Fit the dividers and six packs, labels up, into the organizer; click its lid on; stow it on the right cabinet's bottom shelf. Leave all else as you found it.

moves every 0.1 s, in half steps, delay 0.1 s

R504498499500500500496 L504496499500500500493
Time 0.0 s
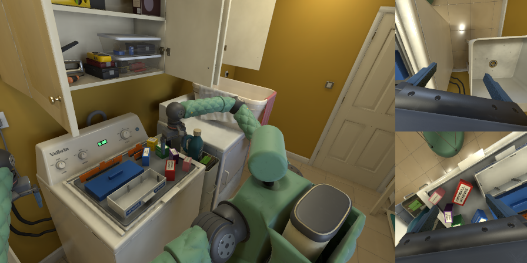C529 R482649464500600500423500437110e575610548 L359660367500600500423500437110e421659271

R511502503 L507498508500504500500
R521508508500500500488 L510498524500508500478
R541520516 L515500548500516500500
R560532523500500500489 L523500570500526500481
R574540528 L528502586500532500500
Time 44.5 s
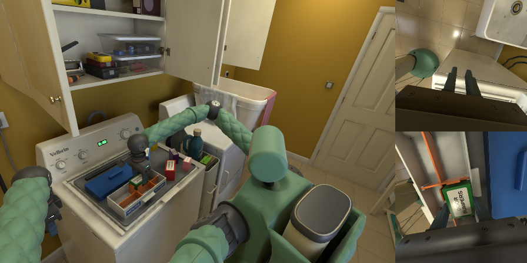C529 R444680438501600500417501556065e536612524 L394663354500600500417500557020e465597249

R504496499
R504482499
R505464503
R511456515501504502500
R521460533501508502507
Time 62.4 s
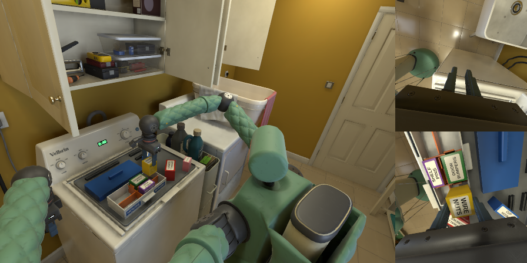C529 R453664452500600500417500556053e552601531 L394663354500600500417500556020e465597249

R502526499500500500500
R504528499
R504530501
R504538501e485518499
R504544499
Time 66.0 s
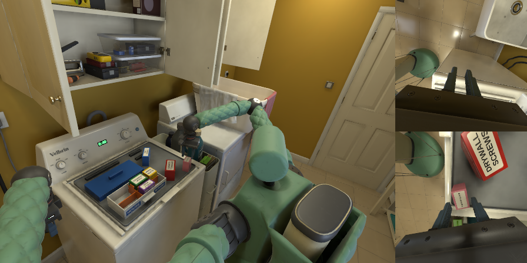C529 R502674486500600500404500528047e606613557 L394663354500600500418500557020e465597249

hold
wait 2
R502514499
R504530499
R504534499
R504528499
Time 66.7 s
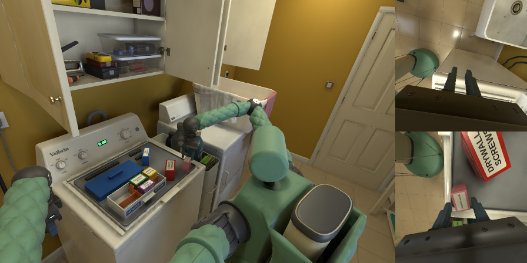C529 R502678486500600500404500528047e605616558 L394663354500600500417500557020e465597249

R504516499
hold
hold
R502496499498500501497
hold
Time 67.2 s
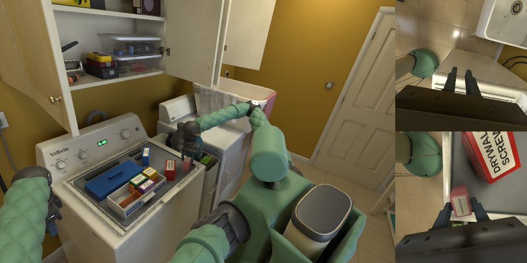C529 R502681486500600500404500528047e605618558 L394663354500600500417500557020e465597249

hold
R504498499500500500497
hold
R504498499500500500497
hold
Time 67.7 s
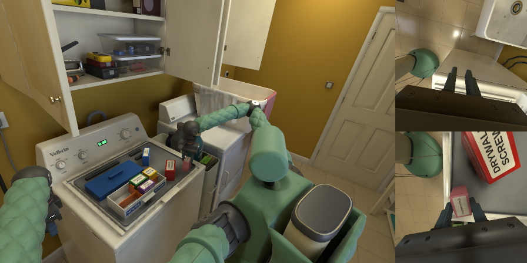C529 R502681486500600499404500528038e605618559 L394663354500600500417500557020e465597249

R503498501500500500497
hold
R502498499500500500497
R502494499500500500497
R504480499501500502497e496486495
R504462501501500502497
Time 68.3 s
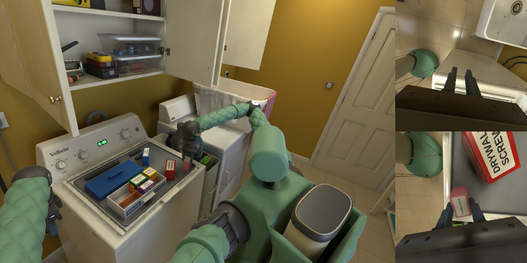C529 R502681486500600499404501528037e605616558 L394663354500600500417500557020e465597249

R504436499500500500497
R502420499500500500497
R499414496500500500497e495462485
R492426488500502500497e484464484
R475450468500508500497e455466479
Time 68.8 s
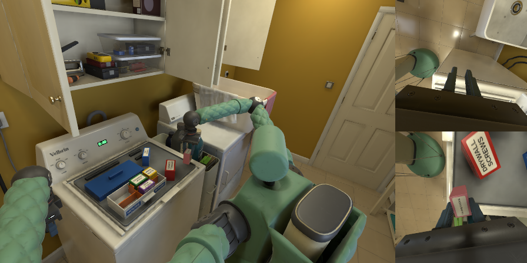C529 R502663485500600500404500528037e606607555 L394663354500600500417500556020e465597249

R455474447500512500497e426468474
R441490429500516500497
R433496417500518500497
R430498413500518500497e388474454
R430496413501518502497e393474449
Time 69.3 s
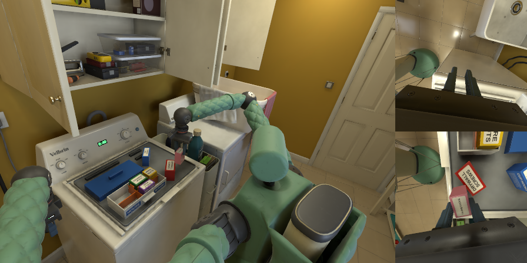C529 R487658468501600500409501541037e583599546 L394663354500600500418500557020e465597249

R430496413501518502497e394476444
R436498420501516502497e402484446
R444500430501514502497e414488448
R454502443498512501497e429494456
R472510465498508501497e451502472
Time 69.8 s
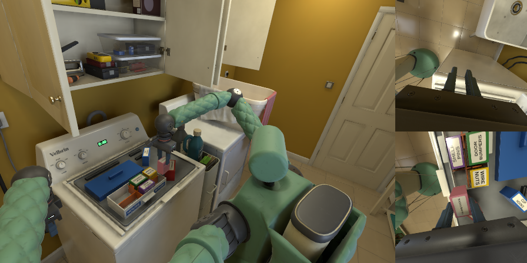C529 R469659447500600500416500554037e560593532 L394663354500600500418500557020e465597249

R490516482501504502497e470510487
R501512496501502502497e484512495
R502502499498500501497
R503496501498500501497
R504496499500500500497
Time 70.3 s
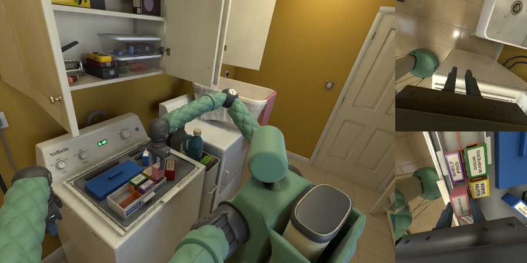C529 R466661444500600499417501556037e557594531 L394663354500600500417500557020e465597249

R504498499500500500497
R502498499500500500497
R503496501501500502497
R504496501501500502497
R504496499500500500500
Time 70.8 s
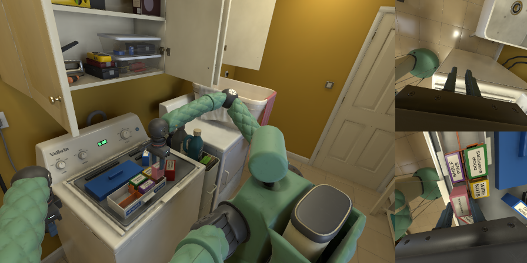C529 R466661444500600500417500556037e558594531 L394663354500600500417500556020e465597249

R502500499500500500497
R502510499500500500497
R503522501502500499497
R503526501502500499497
R502526499
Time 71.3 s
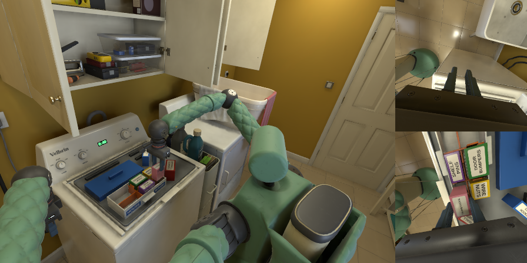C529 R466665444500600500417500556037e556595531 L394663354500600500417500557020e465597249

R504528499500500500497
R504530499500500500497
R504538501500500500497
R504544499500500500497e482524502
R502540499498500501497e484520501
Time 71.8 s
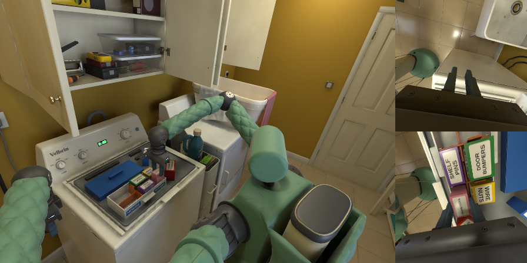C529 R466674444501600500417500557037e554600532 L394663354500600500417500557020e465597249

R502528499498500501497e485518501
R504516501500500500497
R504504499501500502497
hold
hold
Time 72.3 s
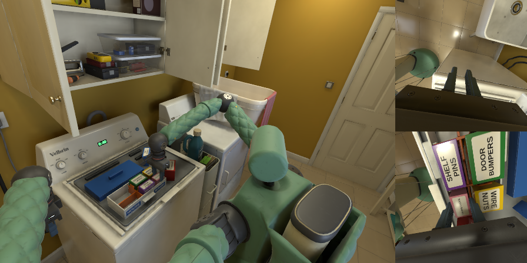C529 R466680444500600500418500557037e553602533 L394663354500600500418500557020e465597249

R502498499500500500510
R502498499500500500506
hold
hold
R504494501
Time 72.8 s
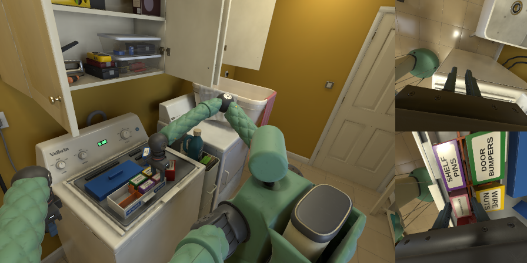C529 R466680444500600500417500556047e553602532 L394663354500600500417500557020e465597249

R504480501
R501466502500498500497
R494458515500494500500
R487460532500488500500
R475472559500478500500
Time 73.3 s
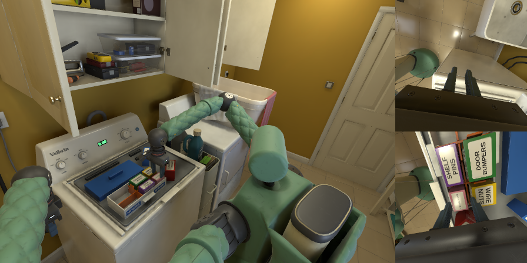C529 R464673447500600500415500553044e555600533 L394663354500600500417500557020e465597249

R463488579500470500503
R456498592500466500500e505538522
R455500595500462500500e502538518
R457498594501462502500e499536515
R456498596501462502500
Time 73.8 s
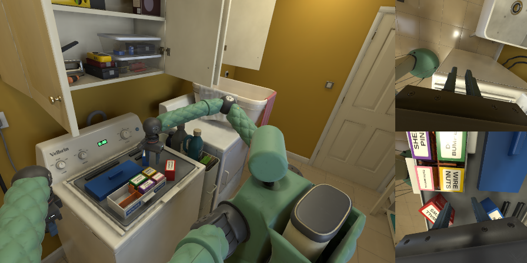C529 R452672471500600500403501523047e559609539 L394663354500600500417500556020e465597249

R456496592500464500500
R458498589500466500500
R461498582501468502500
R469500567503474501500
R482504542503482501500e484512495
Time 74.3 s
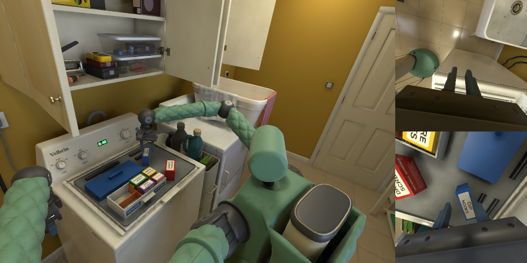C529 R441672494501600500400500494047e558617542 L394663354500600500417500556020e465597249

R492508521501490502500
R499504509
hold
hold
R503514501
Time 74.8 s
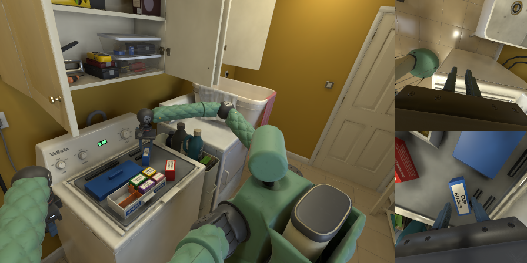C529 R440674497500600500401500489047e558617543 L394663354500600500417500557020e465597249

R501530502
R503536501500498500500
R503530501
R504516501
hold
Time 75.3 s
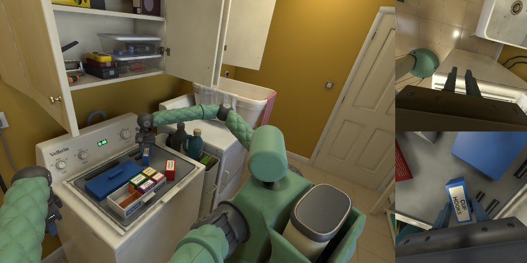C529 R439682497500600500401500488047e558622544 L394663354500600500417500557020e465597249

hold
R502496499500500500497
R502498499500500500497
hold
R503496501500500500497
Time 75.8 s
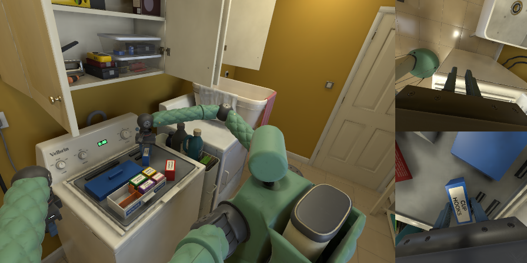C529 R439682497500600500401500488044e557622543 L394663354500600500417500557020e465597249

hold
R504496499500500500497
hold
R502498499500500500497
hold
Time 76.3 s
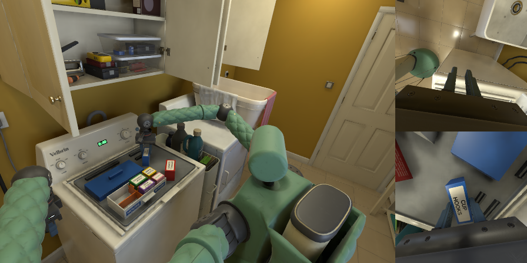C529 R439681497500600500401500488037e557621543 L394663354500600500417500557020e465597249

R502498499500500500497
R504496499501500502497
R504482499501500502497
R503462501500500500497
R503436501500500500497
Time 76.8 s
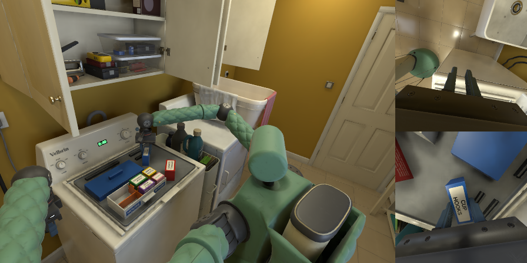C529 R439678497500600500401500488037e558620543 L394663354500600500417500557020e465597249

R504418499500500500497
R504412492500500500497e492462482
R504420486500502500497e489462478
R503446463500508500497
R504470436500516500497
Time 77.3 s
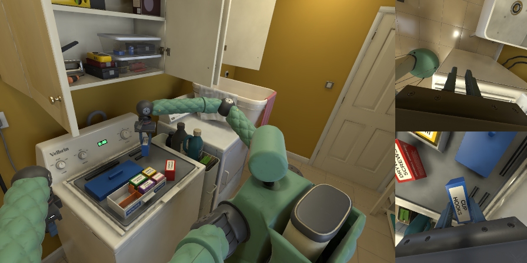C529 R439659493500600500400500491037e558610539 L394663354500600500417500556020e465597249

R504488410500522500497
R506494395500526500497
R506496389500526500497
R506496389500526500497e454476456
R506498389500524500497e453476452
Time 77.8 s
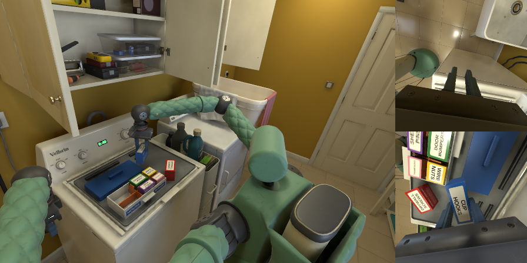C529 R440658466501600500401501513037e549604531 L394663354500600500417500557020e465597249

R506496389501524502497e450478449
R506498389498526501497e449482447
R506496389498526501497
R506496389500526500497
R506496389500526500497
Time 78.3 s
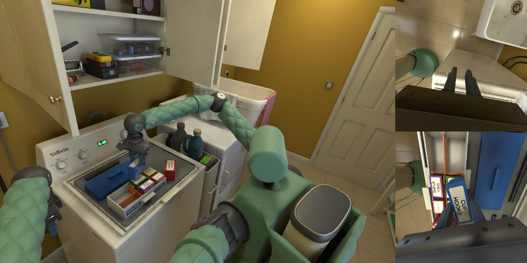C529 R441658437501600500407500536037e538596517 L394663354500600500418500557020e465597249

R506496389500526500497
R506498395500524500500
R506498410501520502497
R504500427499516503497e466488448
R505508456498510501497
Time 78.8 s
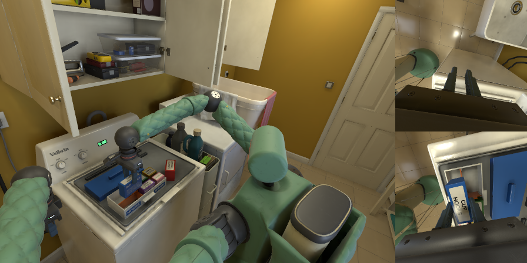C529 R441659411500600501416500555037e529590502 L394663354500600500418500557020e465597249

R506514479500506500497
R504512494500502500497
R502502499498500501497
R502496499498500501497
R504496499500500500497
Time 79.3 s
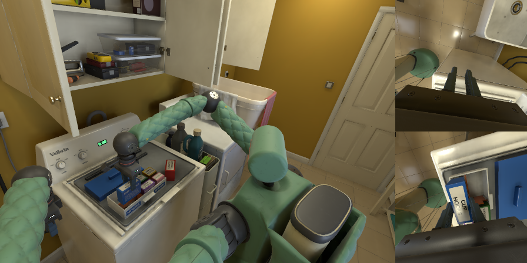C529 R441661408500600500418500557037e527590500 L394663354500600500417500557020e465597249

R504496499500500500497
R502496499500500500497
R503496501500500500497
R504498501500500500497
R504496501501500502497
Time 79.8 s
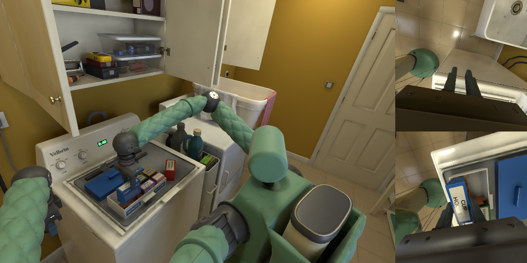C529 R441661408501600500418501557037e527590500 L394663354500600500417500557020e465597249

R504496499501500502497
R504502499
R504514501
R505522503
R505522503
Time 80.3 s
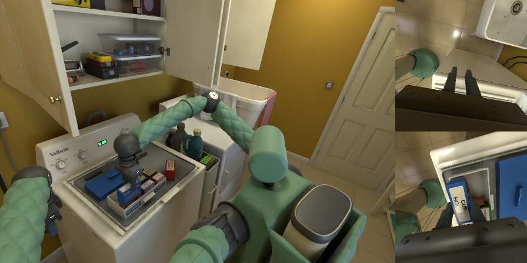C529 R442664408500600500418500557037e527591501 L394663354500600500417500557020e465597249

R505522503
R504522501
R504522499
R504526499
R504534499
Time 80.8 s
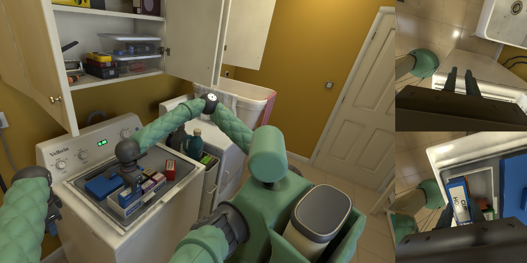C529 R442672409500600500418500557037e525595502 L394663354500600500417500557020e465597249

R502538499
R502536499
R504528499
R504516501
R504504501500498500497
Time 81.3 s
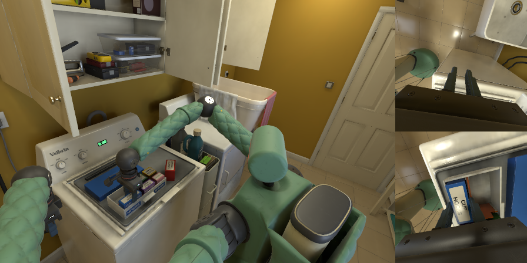C529 R442680409500600500418500557037e523599502 L394663354500600500418500557020e465597249

hold
hold
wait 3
R502500499500500500511
hold
hold
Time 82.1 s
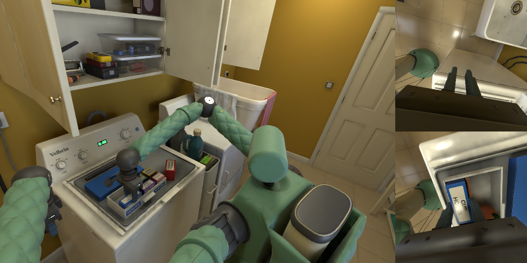C529 R442680409500600500417500556047e523599502 L394663354500600500418500557020e465597249

hold
R504488501
R504472501
R509458508501498502500e505486496
R516454518501494502500e515484506
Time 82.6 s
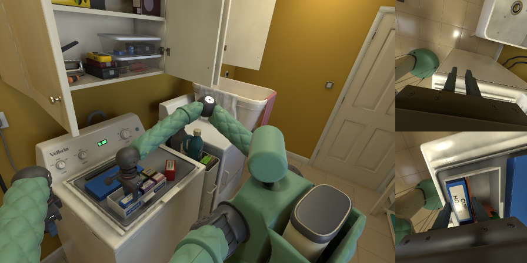C529 R442676409500600500417500556048e525597502 L394663354500600500418500557020e465597249

R528464539500488500507e526494527
R543480566500480500500
R553492584500474500512
R558498593500472500500
R558498595499472498504
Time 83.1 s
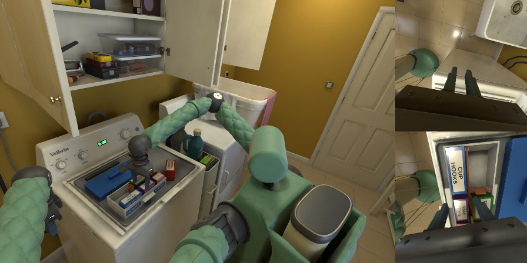C529 R453672427499600500408499539060e539597519 L394663354500600500418500557020e465597249

R559498592499472498500e565522569
R559498592500470500500
R560498594502470499500
R560498594502472499500
R559498592500472500500
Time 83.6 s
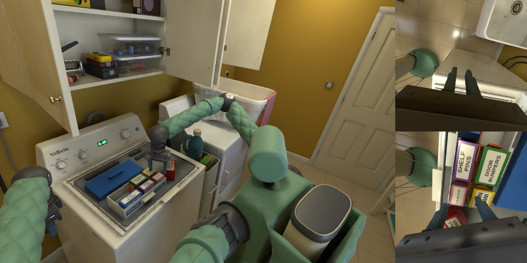C529 R468672452499600500401499513064e560603538 L394663354500600500417500556020e465597249

R556498587500474500500e573526550
R547498573502478499500e560518535
R533500550502484499500e540518525
R520508529499490498500e519518515
R511508513e504512507
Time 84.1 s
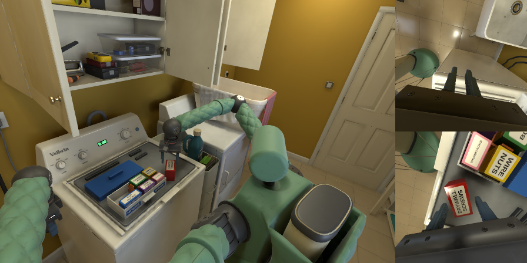C529 R478673469500600500400500495064e576608548 L394663354500600500417500556020e465597249

R506504506500498500500
hold
hold
hold
hold
R502514499
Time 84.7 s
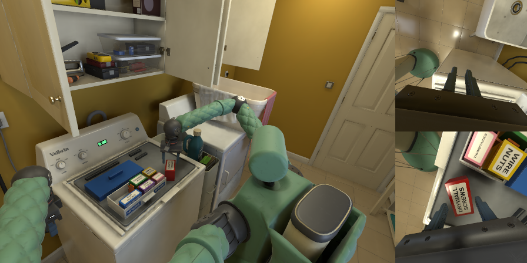C529 R479674470500600500400500494064e577608548 L394663354500600500418500557020e465597249

R502530499
R504534499
R504526499500502500500
R504514499
hold
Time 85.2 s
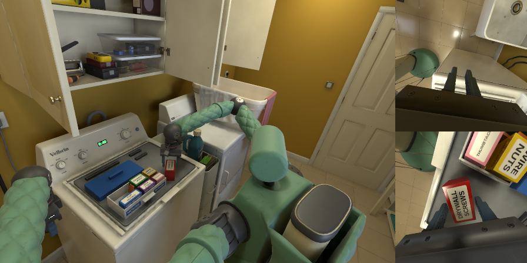C529 R479681470500600500400500495064e576612549 L394663354500600500418500557020e465597249

hold
R504498501500500500497
R503498501500500500497
hold
R502496499500500500497
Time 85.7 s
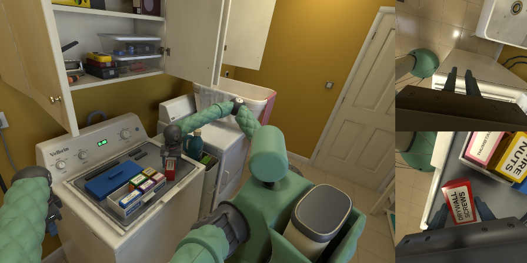C529 R479681470500600500400500495061e576612549 L394663354500600500417500557020e465597249

hold
R504498499501500502497
hold
R502498499500500500497
hold
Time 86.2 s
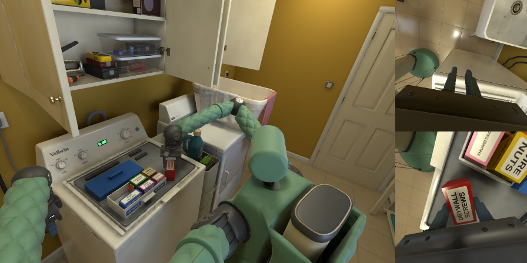C529 R479681470500600500400500495054e576612549 L394663354500600500417500557020e465597249

R502498499500500500497
R504494501500500500497
R504482501500500500497
R502464499501500502497
R502438499501500502497e501472489
R503420497500500500497e504462486
